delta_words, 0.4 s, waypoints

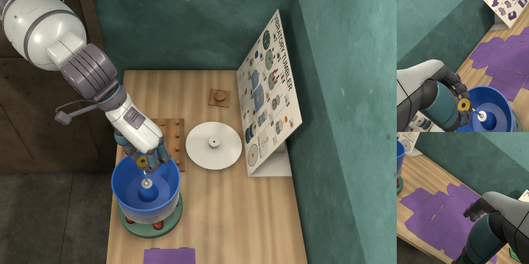R -201 892 93, 0 100 -1, 100 0 8, 119, tips 21 -14 152, 30 130 154, 6 130 154. L -100 827 470, 1 100 1, -88 0 47, 21, tips 21 -37 153, 34 -80 155, 9 -76 154. Base. Camera 1098, 3 83 55, 100 -3 0

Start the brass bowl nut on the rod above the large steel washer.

R right 0 tipaway 0t500500500i500500500m500500500 L down 6 near 5 tipaway 0 close 14t503483495i498511497m500506497 B500500500
